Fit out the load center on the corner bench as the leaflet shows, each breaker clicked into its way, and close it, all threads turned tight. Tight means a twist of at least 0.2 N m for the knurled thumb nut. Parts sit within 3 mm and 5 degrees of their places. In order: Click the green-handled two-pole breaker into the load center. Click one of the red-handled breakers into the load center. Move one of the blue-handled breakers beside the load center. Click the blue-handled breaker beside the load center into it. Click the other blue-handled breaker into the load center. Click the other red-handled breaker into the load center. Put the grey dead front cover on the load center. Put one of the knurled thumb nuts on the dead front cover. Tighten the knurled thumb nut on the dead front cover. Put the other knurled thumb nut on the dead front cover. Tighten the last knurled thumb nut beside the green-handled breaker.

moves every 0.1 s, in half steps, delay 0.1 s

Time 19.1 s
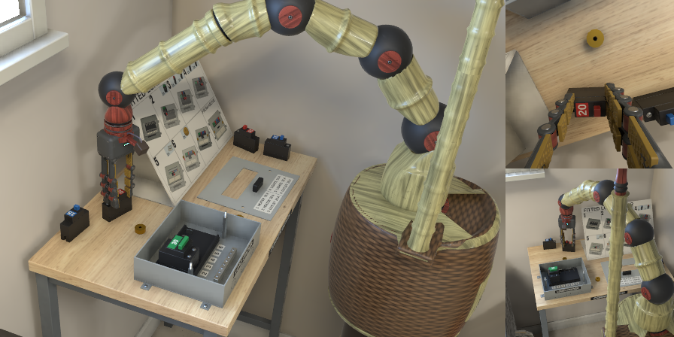C532 R437722568500600500438500421043e527599569

R511428494498460501500
R524406485498428501500
R543402470501404502500
R566420454502394499500
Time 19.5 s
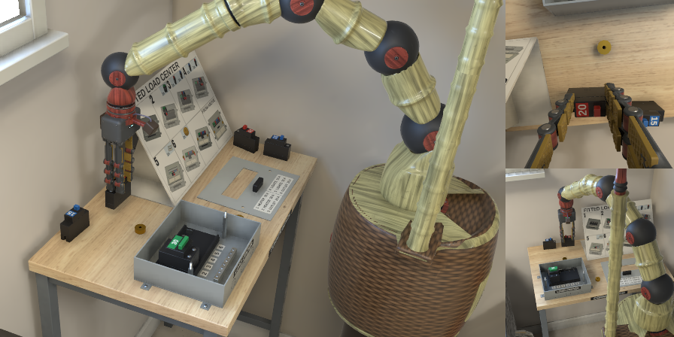C532 R439708566499600500469499405043e532592568

R588450435502392499500
R602472423499392498500
R612488418499396498500
R612492418499400498500
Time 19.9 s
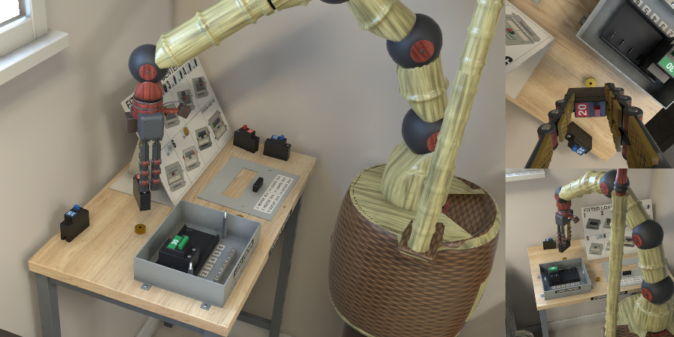C532 R458699553499600500545501411043e547578563

R608496422499406498500
R596496429499416498500
R572498448499438498500
R547496468499460498500
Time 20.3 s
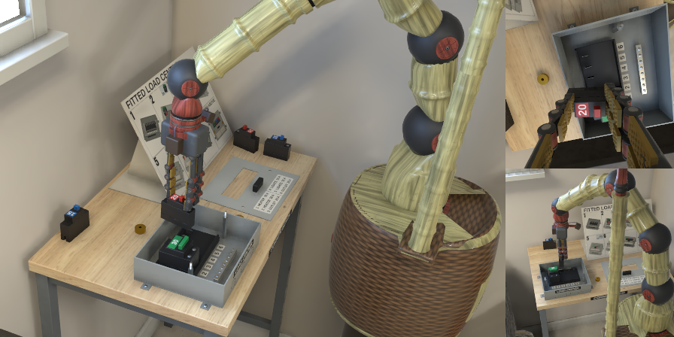C532 R478699537499600500589501454043e561570557

R522498486499480498500
R507496496
hold
hold
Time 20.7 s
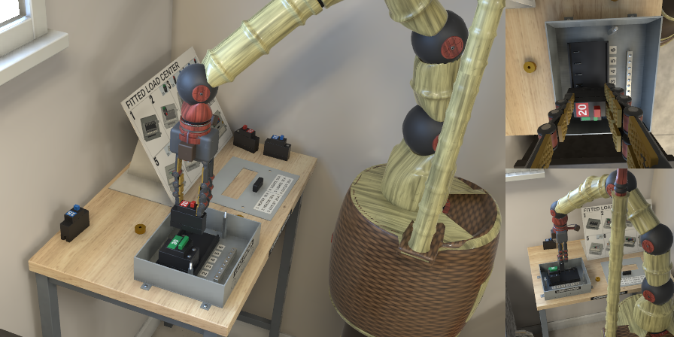C532 R482699534500600500594500466043e565569555

R504510500
R504526500
R503546501
R500554500
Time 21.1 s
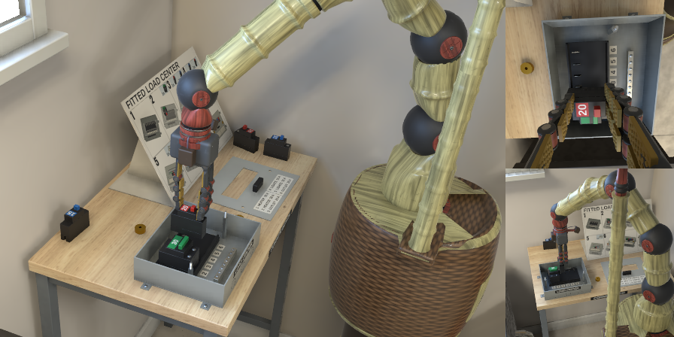C532 R482703534500600500594500466043e563570555

R502558499
R503550496
R504534498498498501500
R504522498
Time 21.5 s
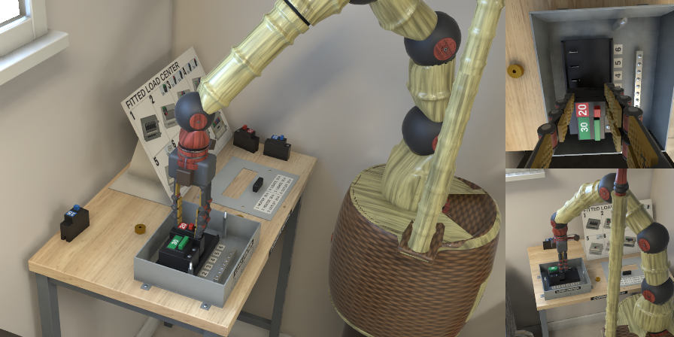C532 R482715533500600500594500466043e557575553

R503516501
R504516503
R505518502
R507520501
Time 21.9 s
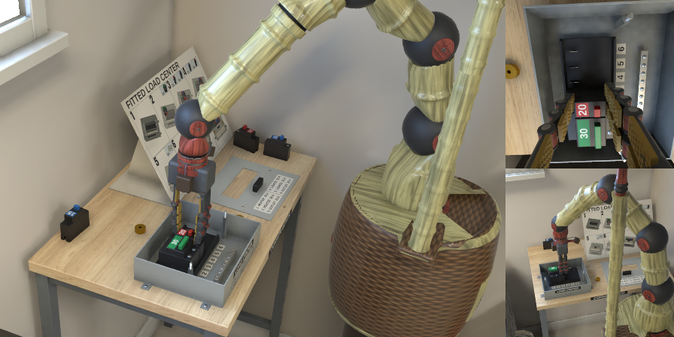C532 R481718533499600499594500467043e555577553

R508526502
R508532502
R508534502
R508530502
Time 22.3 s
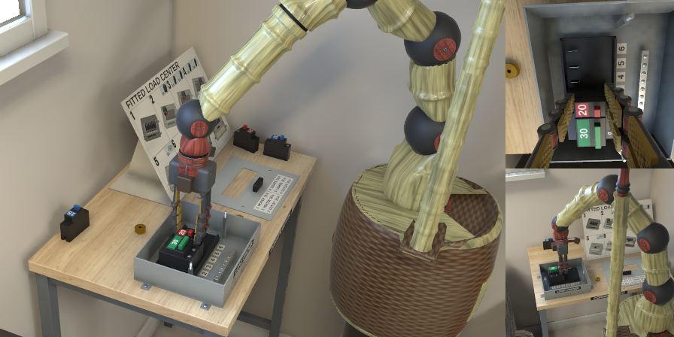C532 R481719533499600499594501467043e554577553

R507514501
R507498501
R507494501
hold
